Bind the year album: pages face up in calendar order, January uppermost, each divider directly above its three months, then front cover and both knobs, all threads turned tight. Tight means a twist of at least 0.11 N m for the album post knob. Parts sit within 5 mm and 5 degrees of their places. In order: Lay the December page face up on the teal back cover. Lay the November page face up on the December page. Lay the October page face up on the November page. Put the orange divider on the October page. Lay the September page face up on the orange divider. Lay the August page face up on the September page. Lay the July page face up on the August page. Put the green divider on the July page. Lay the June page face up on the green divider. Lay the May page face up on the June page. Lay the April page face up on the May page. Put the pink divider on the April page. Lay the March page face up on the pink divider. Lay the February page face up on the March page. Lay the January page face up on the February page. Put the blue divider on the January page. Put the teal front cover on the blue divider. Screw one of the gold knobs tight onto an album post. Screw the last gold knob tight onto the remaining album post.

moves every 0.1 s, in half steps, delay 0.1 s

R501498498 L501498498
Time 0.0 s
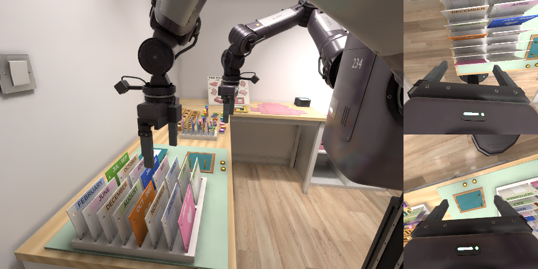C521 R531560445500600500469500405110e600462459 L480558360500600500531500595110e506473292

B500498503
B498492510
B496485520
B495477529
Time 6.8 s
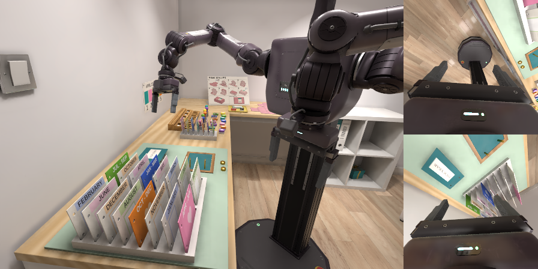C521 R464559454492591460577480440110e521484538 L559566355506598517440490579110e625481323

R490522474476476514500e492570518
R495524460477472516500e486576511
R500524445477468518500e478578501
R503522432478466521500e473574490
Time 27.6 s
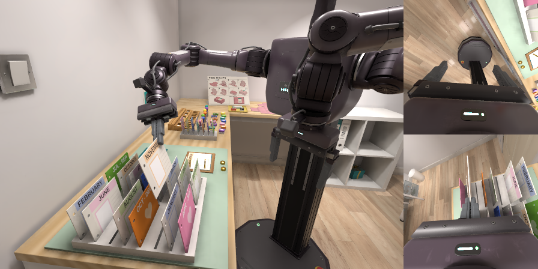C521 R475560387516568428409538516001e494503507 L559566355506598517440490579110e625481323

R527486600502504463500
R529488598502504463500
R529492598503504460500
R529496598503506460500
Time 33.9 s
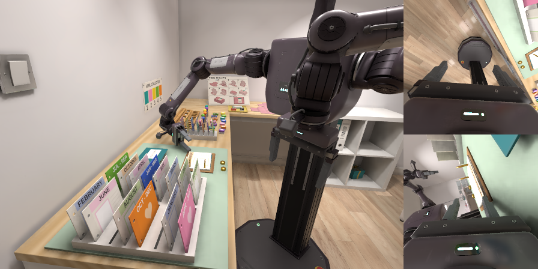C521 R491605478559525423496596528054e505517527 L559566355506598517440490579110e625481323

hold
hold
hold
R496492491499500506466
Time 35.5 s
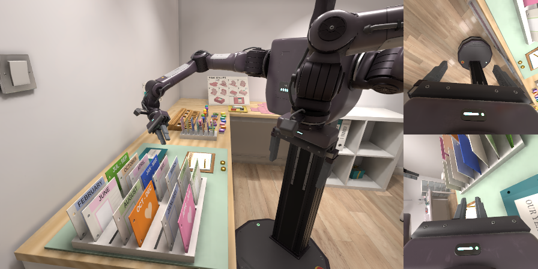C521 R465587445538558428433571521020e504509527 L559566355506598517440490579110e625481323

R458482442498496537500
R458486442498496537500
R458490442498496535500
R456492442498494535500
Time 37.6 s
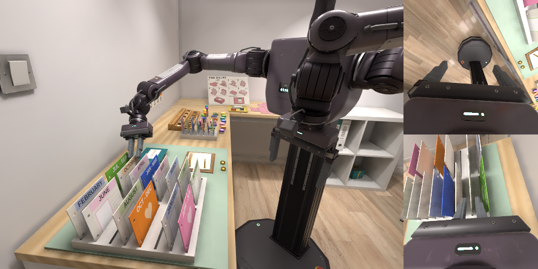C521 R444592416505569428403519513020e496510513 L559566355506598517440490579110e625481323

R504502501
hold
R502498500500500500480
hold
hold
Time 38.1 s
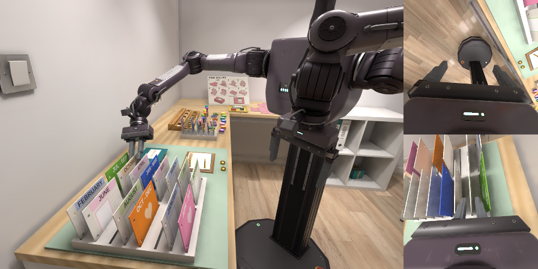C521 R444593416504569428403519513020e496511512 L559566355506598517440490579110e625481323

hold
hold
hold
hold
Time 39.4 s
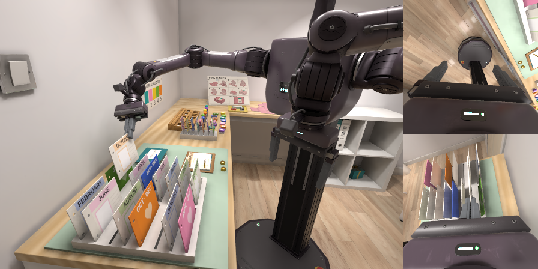C521 R440567417504569428403520513001e498503516 L559566355506598517440490579110e625481323

R550472548501502477500
R571486566501504469500
R581494574500506465500
R583498575502504465500
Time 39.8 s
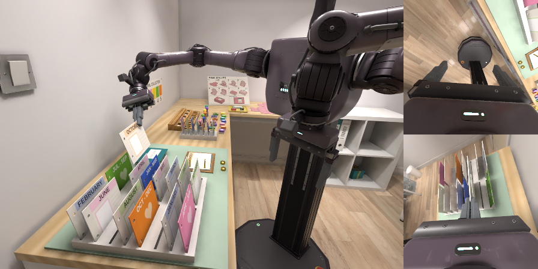C521 R451562429515568428409537516001e505505527 L559566355506598517440490579110e625481323

R583506575502504465500
R582512571502504465500
R582520571502504463500
R580524572502504465500
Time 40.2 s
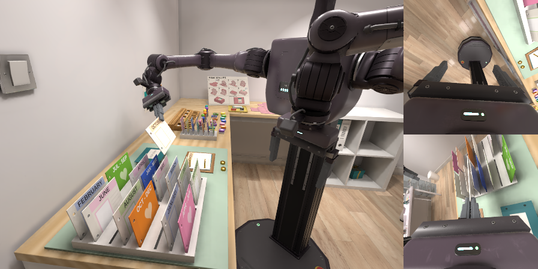C521 R469564445530563428422560520001e515509538 L559566355506598517440490579110e625481323

R580530572502504465500
R578534570502504465500
R572538563502504465500e530514516
R564540555502504465500e516508509
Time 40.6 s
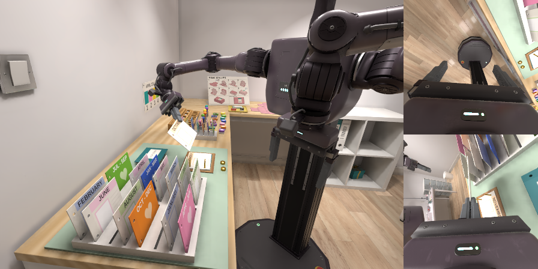C521 R486571460543553427442578523001e524513545 L559566355506598517440490579110e625481323

R551542542502504463500e495494497
R538548530502504463500
R522548513502504465500
R509548504502506465500
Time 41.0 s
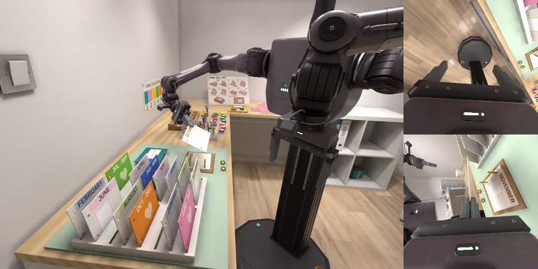C521 R496581469554540426467591525001e521512543 L559566355506598517440490579110e625481323

R504546501503506467500
R504544501503504469500
R504532499501504477500
R504520499501502485500
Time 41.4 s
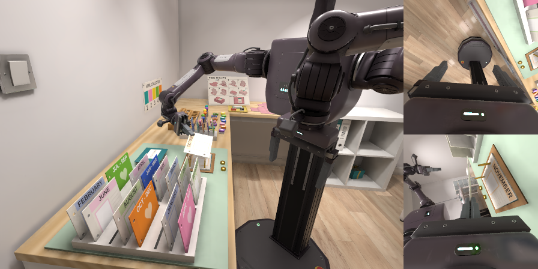C521 R496592469560527424492596527001e511513535 L559566355506598517440490579110e625481323

R504510501500502492500
hold
hold
R502498500
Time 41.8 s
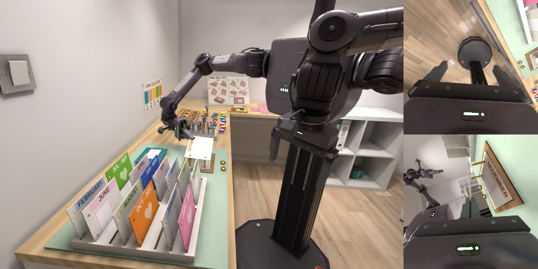C521 R496594469560523423497596527001e510513534 L559566355506598517440490579110e625481323

hold
hold
R502500500
R502506501
R504512501
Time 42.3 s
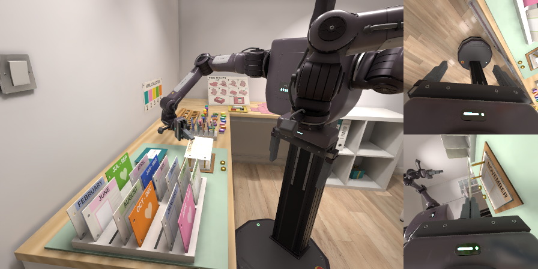C521 R496595469560524423497596527001e510513534 L559566355506598517440490579110e625481323

R504518499
R502520500
R502520501
R502520501500500500500
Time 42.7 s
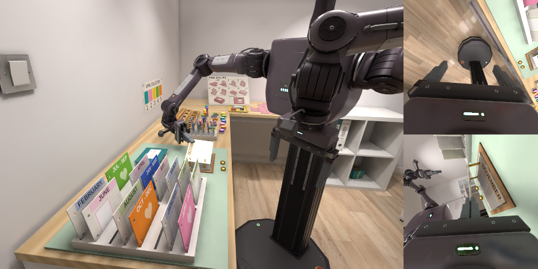C521 R496599469560523423497596527001e509515532 L559566355506598517440490579110e625481323

R502520500
R502520500
R504518501500500500540
R502510500500500500540
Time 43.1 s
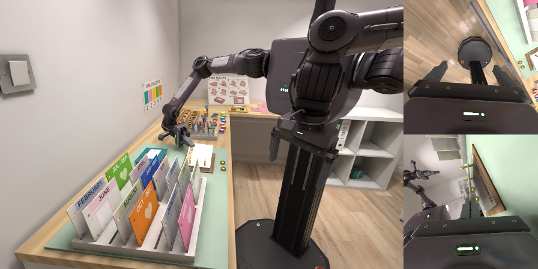C521 R496604469560523423497596527001e508517531 L559566355506598517440490579110e625481323

R502502500502500500540
R502498500500500502540
R504498499500500502536
hold
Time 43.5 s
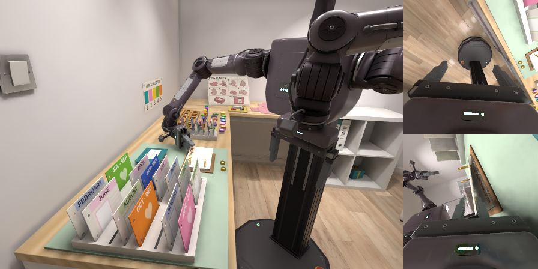C521 R496605469560524424497596527041e508517531 L559566355506598517440490579110e625481323

hold
hold
R500498502
R496498509
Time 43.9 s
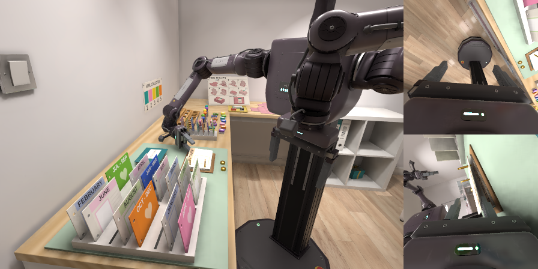C521 R496605469560524424497596528048e508517531 L559566355506598517440490579110e625481323

R492496518
R486498530
R479498536
R483498533e482506477
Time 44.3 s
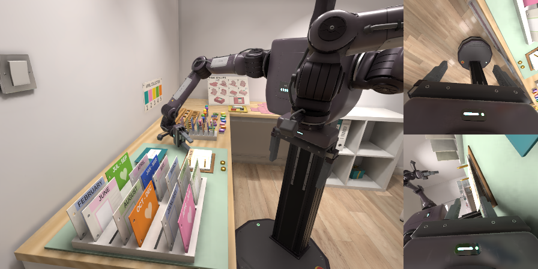C521 R493605475560524423497596528048e506517529 L559566355506598517440490579110e625481323

R489496523e486504483
R496496511
hold
R504498499
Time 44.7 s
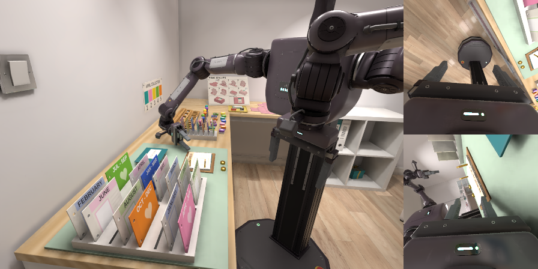C521 R491604478560524424497596528048e505517527 L559566355506598517440490579110e625481323

hold
R501498498500500500472
R498490484499498506500
R496480464499498513500
R492468438499496521500
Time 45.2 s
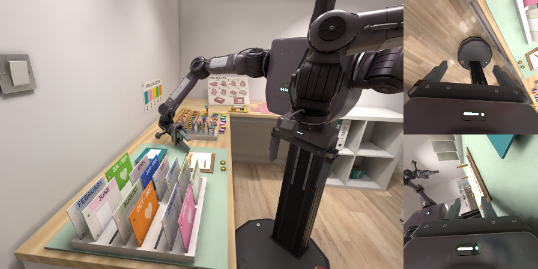C521 R490603475560525424494596527043e505516528 L559566355506598517440490579110e625481323

R486458421499496529500
R483452409499496533500
R483452409499496533500
R481454408497496533500
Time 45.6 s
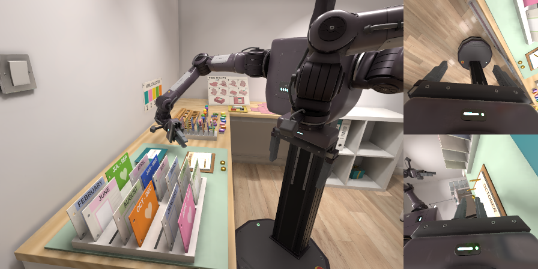C521 R487595458555537426473593526020e508512532 L559566355506598517440490579110e625481323

R480456406498494535500
R480458404498494535500
R481462402498496535500
R481468400498496535500
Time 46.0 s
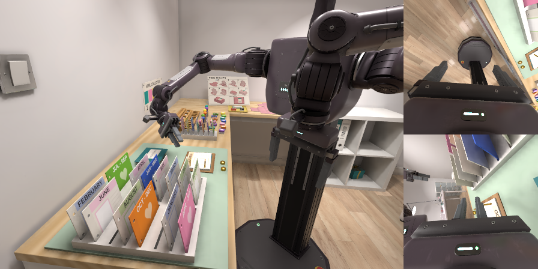C521 R481586437547550427448582523020e506511529 L559566355506598517440490579110e625481323

R479474398498496535500
R479480398498496537500
R479486398498494537500e462488441
R479494398498494537500e460490433
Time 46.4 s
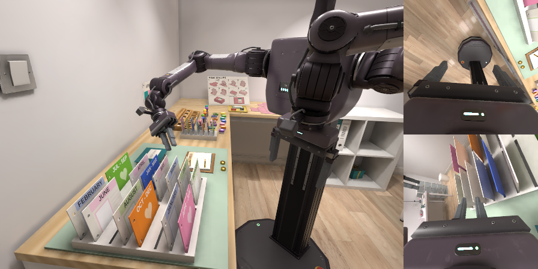C521 R476581414534561428427565520020e499509519 L559566355506598517440490579110e625481323

R477500399496496538500e465494430
R479504398496496538500e466496426
R479506400498496537500e471496418
R479508402498496535500
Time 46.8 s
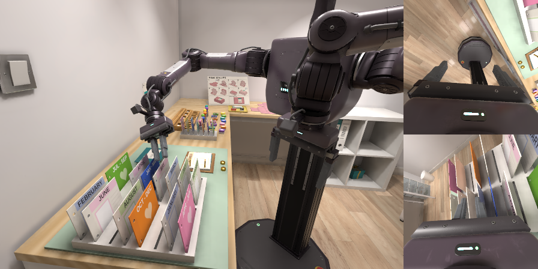C521 R470581392519567429411542516020e492507503 L559566355506598517440490579110e625481323

R479508408497496533500
R484506432500496527500
R490502457500498516500
R495502479498500511500
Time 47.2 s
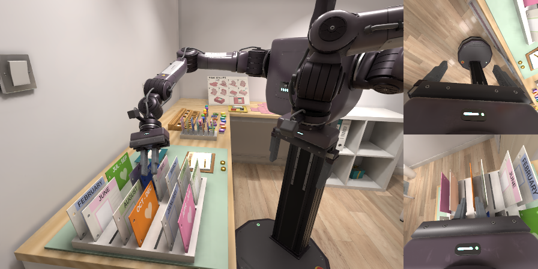C521 R466583374507570429403522512020e489507490 L559566355506598517440490579110e625481323

R500502492
hold
R500498500
hold
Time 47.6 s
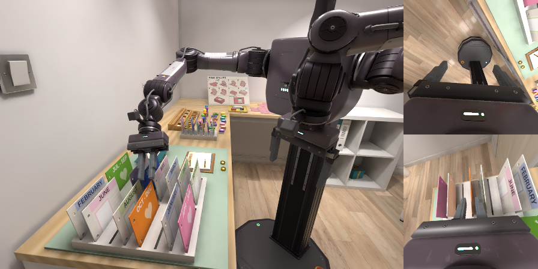C521 R465583372504570428403519513020e489508489 L559566355506598517440490579110e625481323

hold
R504508501
R507518503
R509532502
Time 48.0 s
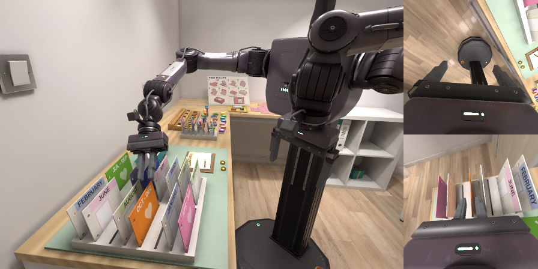C521 R466584371504570428403519513020e489509488 L559566355506598517440490579110e625481323

R511540502
R509536502
R507524503
R504510501
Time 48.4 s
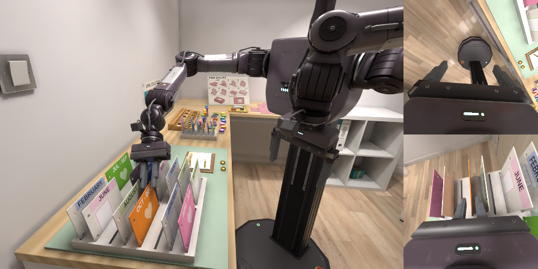C521 R467592371504570428403519512020e489512487 L559566355506598517440490579110e625481323

R502502501
hold
R502498501500500502480
hold
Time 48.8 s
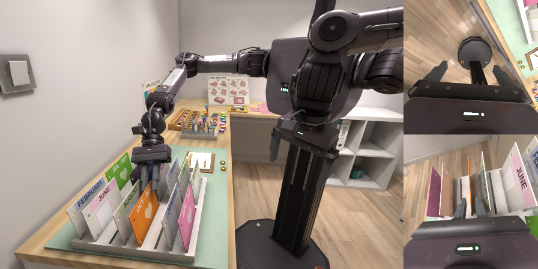C521 R467593372504570428403519513020e489512487 L559566355506598517440490579110e625481323

hold
hold
hold
hold
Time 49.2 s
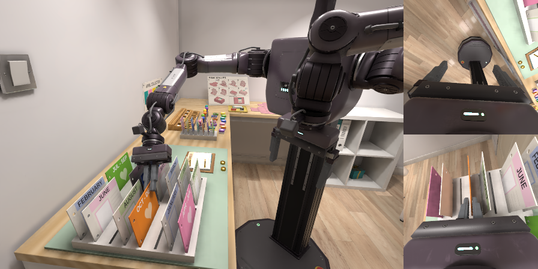C521 R467593372504570428402518513002e489512487 L559566355506598517440490579110e625481323

hold
hold
R499480502
R494458501
R488430503
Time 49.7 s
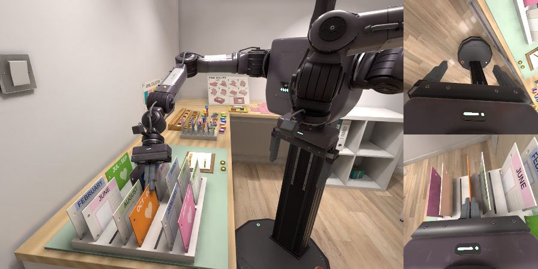C521 R467590372504570428402518513001e489511488 L559566355506598517440490579110e625481323

R484410504
R484402502e501456506
R487410505500500498500e503460503
R496428519501502494500
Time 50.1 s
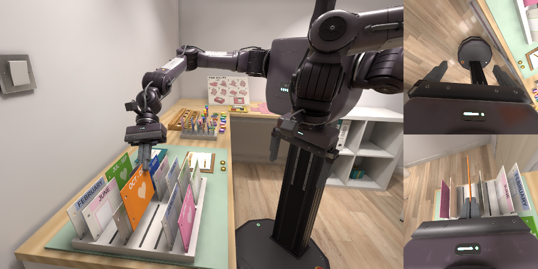C521 R463572372504570428402518513001e490502491 L559566355506598517440490579110e625481323

R507448539501502487500
R518466568501502477500
R529478590501504469500
R536486601500504465500
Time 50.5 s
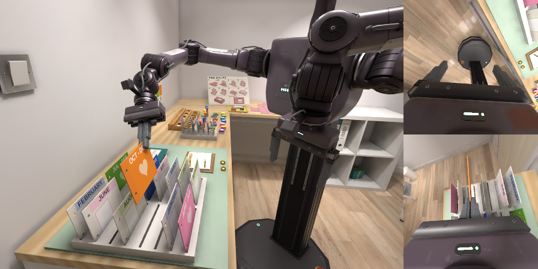C521 R465562383512569429406531515001e493501503 L559566355506598517440490579110e625481323

R538490604502504465500
R538494602502504465500
R539494600502504463500
R540500602502504463500
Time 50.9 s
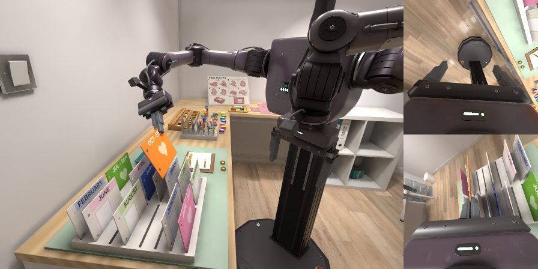C521 R473560405527564428418554518001e500504521 L559566355506598517440490579110e625481323

R538502602502504465500
R538506602502504465500
R538508602502504465500
R537512600502504465500
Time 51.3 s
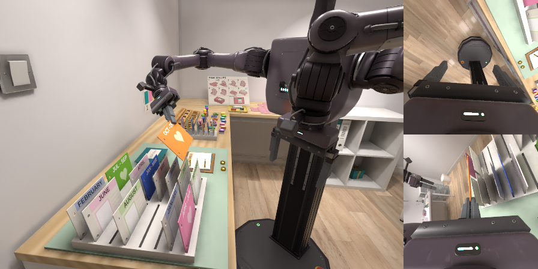C521 R481560427540556427436574522001e511508534 L559566355506598517440490579110e625481323

R537514598502504465500
R535518599502504465500
R535524599502504465500
R534534595502504463500
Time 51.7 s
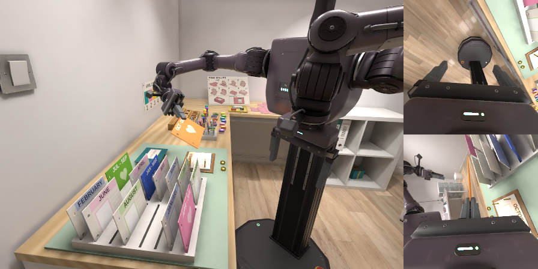C521 R489564449551544426459588524001e519510542 L559566355506598517440490579110e625481323

R532544587502504463500
R527562572503504467500
R521580555503502469500
R513590530502502475500
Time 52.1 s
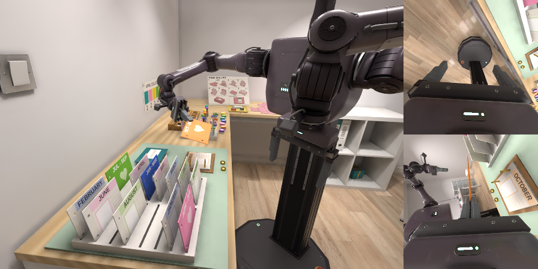C521 R495575466558530424484595526001e516511539 L559566355506598517440490579110e625481323

R507588511502502481500
R507566503501502487500e473510471
R506542501501502494500
R504520501
